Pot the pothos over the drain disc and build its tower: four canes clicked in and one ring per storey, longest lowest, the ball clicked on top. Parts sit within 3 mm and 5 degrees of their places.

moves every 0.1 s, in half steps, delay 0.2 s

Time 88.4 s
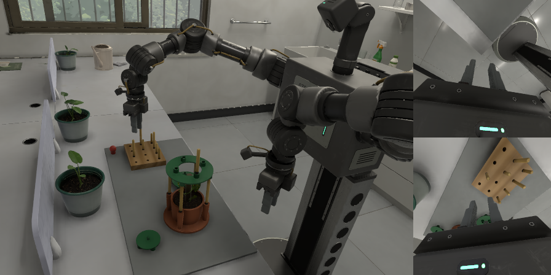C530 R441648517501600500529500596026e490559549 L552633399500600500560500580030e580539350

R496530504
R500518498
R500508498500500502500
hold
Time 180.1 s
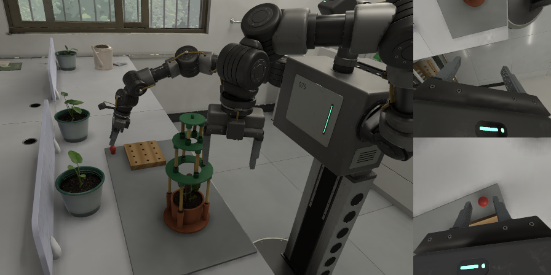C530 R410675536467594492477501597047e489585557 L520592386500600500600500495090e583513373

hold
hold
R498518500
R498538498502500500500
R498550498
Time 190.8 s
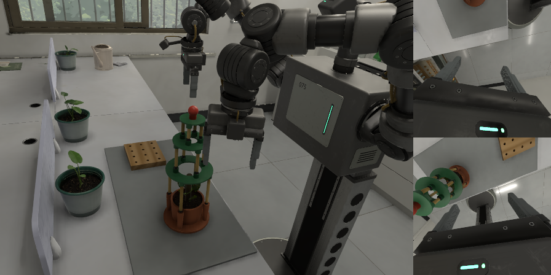C530 R493589486500600500477500597110e517513545 L520592386500600500600500496090e583513373

hold
hold
hold
hold
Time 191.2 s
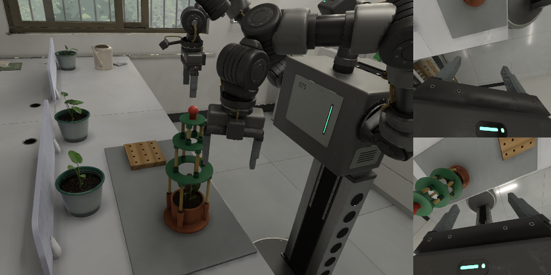C530 R493589486500600500477500597110e517513545 L520592386500600500600500495090e583513373

hold
R500500500
hold
hold
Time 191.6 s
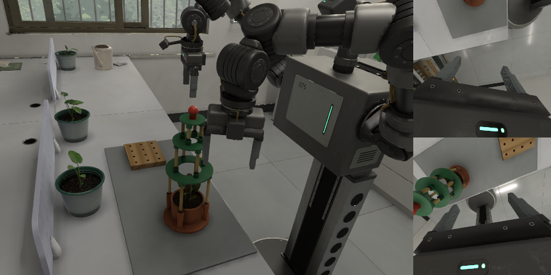C530 R493589486500600500477500597110e517513545 L520592386500600500600500495090e583513373

done
